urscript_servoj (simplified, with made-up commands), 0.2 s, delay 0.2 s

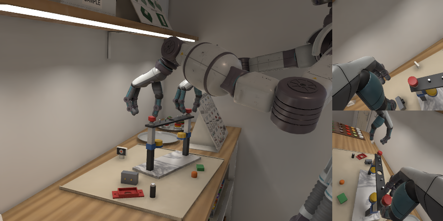R joints 86 32 -79 114 55 -69 42, 618 77 1065, -2 -1 -100, 76 65 -2, 40, tips 21 28 153, 34 88 155, 9 88 155. L joints 58 62 -37 107 55 -75 31, 709 400 1100, 0 1 -100, -100 2 0, 58, tips 21 -18 153, 33 -97 155, 9 -95 154. Torso joints 544. Base. Camera 303 1468 1327, 28 -94 -19, -95 -30 5
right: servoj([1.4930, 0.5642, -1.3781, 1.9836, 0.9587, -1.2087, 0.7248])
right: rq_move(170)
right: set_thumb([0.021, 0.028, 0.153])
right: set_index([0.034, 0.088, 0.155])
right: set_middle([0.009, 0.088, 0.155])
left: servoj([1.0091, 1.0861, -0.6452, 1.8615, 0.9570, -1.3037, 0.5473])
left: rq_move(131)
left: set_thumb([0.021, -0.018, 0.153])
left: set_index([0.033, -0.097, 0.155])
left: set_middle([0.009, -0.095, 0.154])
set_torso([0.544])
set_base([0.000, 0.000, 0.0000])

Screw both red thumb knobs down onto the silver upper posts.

right: set_thumb([0.021, 0.027, 0.153])
right: set_index([0.034, 0.089, 0.155])
left: servoj([1.0177, 1.0444, -0.6614, 1.8905, 0.9133, -1.3392, 0.5937])
left: rq_move(161)
left: set_thumb([0.021, -0.026, 0.153])
left: set_index([0.033, -0.089, 0.155])
left: set_middle([0.009, -0.090, 0.154])
